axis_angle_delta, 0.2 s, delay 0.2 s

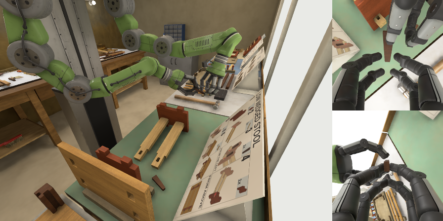R 493 190 183, 71 49 -51, -34 -39 -86, 3, tips 18 -10 145, 18 9 146, -18 5 145, -18 -4 145. L 546 215 165, -24 -28 -93, -74 67 -1, 22, tips 18 19 146, 18 -19 146, -18 -13 146, -18 13 146. Base. Camera 699 -485 485, -42 74 -52, 88 47 -4

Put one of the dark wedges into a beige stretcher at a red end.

right position: -0.4 -0.4 0.2; rotation: -0.29 0.71 -0.64 1.6; gripper: 0.0; thumb: 0.0 3.0 -1.9; index: 0.0 -4.3 -3.3; middle: 0.0 -3.8 -3.1; ring: 0.0 4.0 -3.2
left position: 0.3 0.5 1.0; gripper: 2.6; thumb: 0.0 0.2 0.0; index: 0.0 -0.2 0.1; middle: 0.0 -0.7 0.1; ring: 0.0 0.7 0.1
